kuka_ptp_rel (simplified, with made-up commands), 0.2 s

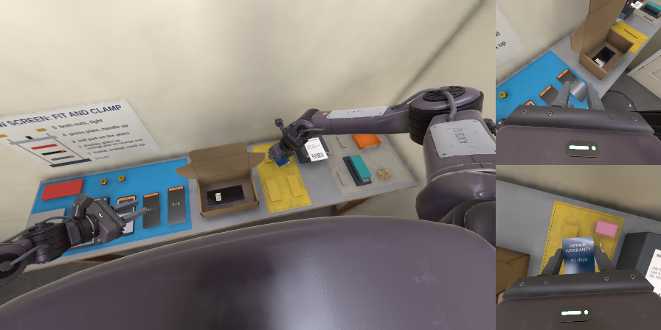R joints 72 43 -115 82 -33 -14 -74, 535 -229 73, 30 10 -95, 34 -94 0, 59. L joints 47 100 -99 123 -4 10 -129, 351 284 209, 47 -55 -69, -76 -65 0, 30. Torso joints 926. Base. Head -11 61. Camera 119 -13 795, 47 -10 -88, -20 -98 0

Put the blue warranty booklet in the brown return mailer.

R: PTP_REL {A1 3.06, A2 6.78, A3 -2.17, A4 9.84, A5 0.17, A6 -0.34, A7 -6.94}
R: GRIP(55.5)
L: PTP_REL {A1 0.03, A2 -0.10, A3 0.04, A4 -0.07, A5 -0.07, A6 -0.03, A7 0.06}
